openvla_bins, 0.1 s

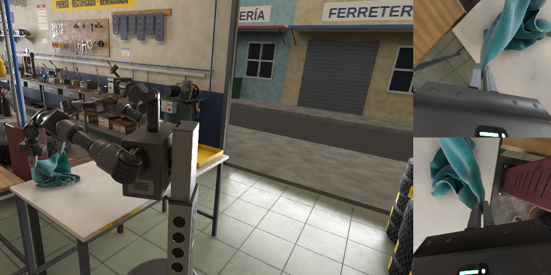R -894 79 1567, -26 94 23, -94 -30 15, 7. L -916 143 1350, -26 89 37, 96 20 20, 7. Base. Camera 757, 7 -95 -29

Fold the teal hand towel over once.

131 120 125 133 122 127 17 132 120 124 122 136 133 18 128 128 128
